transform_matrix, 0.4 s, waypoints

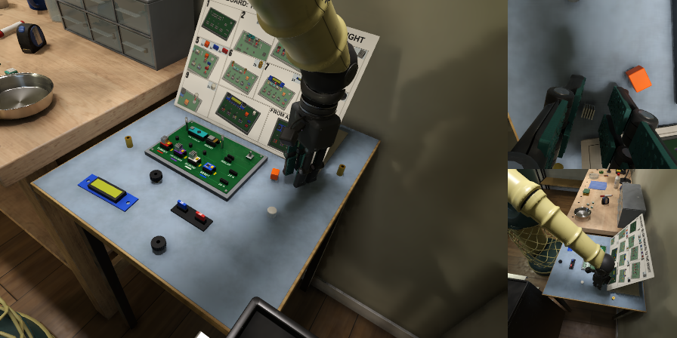R 875 -305 41, -1 0 -100, 17 98 -1, 26. Base. Camera 474 -584 494, 50 52 -70, 77 -63 9
matrix: -0.985 0.174 -0.006 0.875 0.174 0.985 -0.005 -0.305 0.005 -0.006 -1.000 0.041; gripper: 0.026
base: 0.000 0.000 0.000

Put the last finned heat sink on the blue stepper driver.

matrix: -0.986 0.165 -0.006 0.876 0.165 0.986 -0.004 -0.305 0.005 -0.005 -1.000 0.021
